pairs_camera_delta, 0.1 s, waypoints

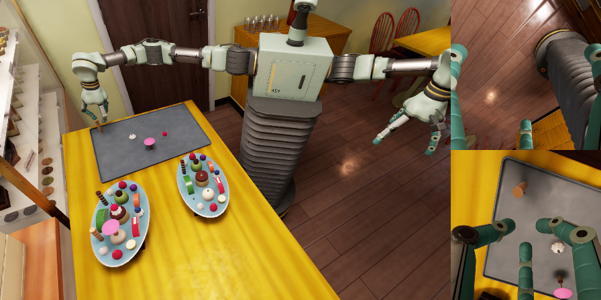R -553 -148 985, -15 69 70, 95 -10 31, 30, tips 0 -23 146, 20 11 146, -20 11 146. L 535 -41 682, -4 67 74, -97 16 -20, 142, tips 0 82 147, 71 -41 147, -71 -41 147. Base. Camera 766, 4 -67 -74

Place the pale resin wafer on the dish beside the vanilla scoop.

R: position x=-47 y=-7 z=+28 rotation rx=-0.3 ry=+2.7 rz=+4.5 grip=+1 thumb thumb_x=+0 thumb_y=+0 thumb_z=+0 index index_x=-1 index_y=+0 index_z=+0 middle middle_x=+0 middle_y=+0 middle_z=+0 | L: position x=+0 y=+0 z=+0 rotation rx=+0.1 ry=+0.5 rz=+0.0 | base forward=+0 left=+0 turn_left=+0.0
